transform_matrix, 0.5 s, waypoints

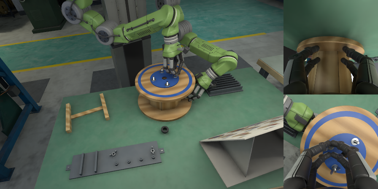R 352 54 190, 19 6 -98, 31 -95 0, 0, tips 19 -6 146, 18 7 146, -18 7 146, -18 -6 145. L 386 116 44, -27 -64 -72, 92 -38 -1, 60, tips 18 38 147, 18 -38 147, -18 -38 147, -18 38 147. Base. Camera 887 -326 660, -68 25 -68, 42 90 -9
right matrix: 0.931 0.313 0.186 0.352 0.308 -0.950 0.061 0.054 0.195 0.001 -0.981 0.190; gripper: 0.000; thumb: 0.019 -0.006 0.146; index: 0.018 0.007 0.146; middle: -0.018 0.007 0.146; ring: -0.018 -0.006 0.145
left matrix: 0.272 0.924 -0.269 0.386 0.669 -0.383 -0.637 0.116 -0.691 -0.007 -0.722 0.044; gripper: 0.060; thumb: 0.018 0.038 0.147; index: 0.018 -0.038 0.147; middle: -0.018 -0.038 0.147; ring: -0.018 0.038 0.147
base: 0.000 0.000 0.000

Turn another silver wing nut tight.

right matrix: 0.981 0.193 0.007 0.357 0.193 -0.981 0.002 0.056 0.007 -0.001 -1.000 0.181; thumb: 0.019 -0.003 0.145; index: 0.018 0.004 0.145; middle: -0.018 0.004 0.144; ring: -0.018 -0.004 0.145
left matrix: 0.273 0.922 -0.274 0.385 0.666 -0.387 -0.638 0.116 -0.694 -0.008 -0.720 0.039; gripper: 0.063; thumb: 0.019 0.040 0.147; index: 0.018 -0.039 0.147
